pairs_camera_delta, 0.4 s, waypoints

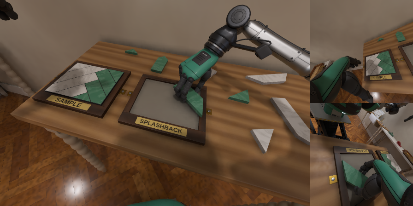R 117 -33 437, -3 64 77, -87 36 -34, 43, tips 15 18 124, 24 76 125, 6 76 125, -10 43 56, -22 42 51. L -268 -126 208, -3 64 77, 15 76 -63, 96, tips 15 12 123, 21 -106 124, 4 -106 125, -13 -107 122, -28 -104 102. Base. Head -9 37. Camera 347, 3 -64 -77

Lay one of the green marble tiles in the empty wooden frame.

R: position x=-5 y=+3 z=+2 rotation rx=-1.0 ry=-0.4 rz=+0.3 grip=-15 thumb thumb_x=+1 thumb_y=+16 thumb_z=-3 index index_x=-1 index_y=-9 index_z=-1 middle middle_x=+0 middle_y=-9 middle_z=-2 ring ring_x=+0 ring_y=+0 ring_z=+0 little little_x=+0 little_y=+0 little_z=+0 | L: position x=+0 y=+0 z=+0 | base forward=+0 left=+0 turn_left=+0.0
